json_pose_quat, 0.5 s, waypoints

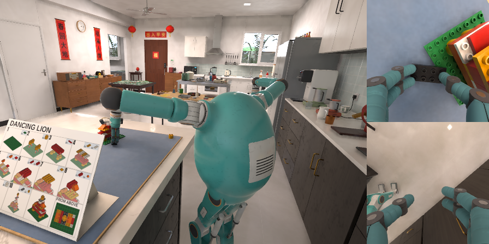R 363 -661 120, -2 -1 -100, -4 -100 1, 45, tips 0 -32 146, 12 30 146, -12 31 147. L 451 480 41, 19 10 -98, 98 -11 18, 38, tips 0 27 145, 12 -28 147, -12 -29 146. Base. Camera -647 714 502, 79 -52 -31, -54 -84 4
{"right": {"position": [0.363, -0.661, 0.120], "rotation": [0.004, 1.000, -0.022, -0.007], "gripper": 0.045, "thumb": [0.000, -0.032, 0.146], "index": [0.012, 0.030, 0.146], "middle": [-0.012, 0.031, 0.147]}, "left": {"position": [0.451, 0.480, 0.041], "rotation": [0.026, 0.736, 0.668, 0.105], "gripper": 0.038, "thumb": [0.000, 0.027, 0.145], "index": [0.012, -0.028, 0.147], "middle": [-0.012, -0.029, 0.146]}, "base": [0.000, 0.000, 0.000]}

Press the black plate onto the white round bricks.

{"right": {"position": [0.362, -0.661, 0.120], "thumb": [0.000, -0.031, 0.146]}, "left": {"position": [0.447, 0.478, 0.060], "rotation": [0.027, 0.736, 0.668, 0.105], "gripper": 0.023, "thumb": [0.000, 0.009, 0.140], "index": [0.012, -0.013, 0.143], "middle": [-0.012, -0.017, 0.143]}}
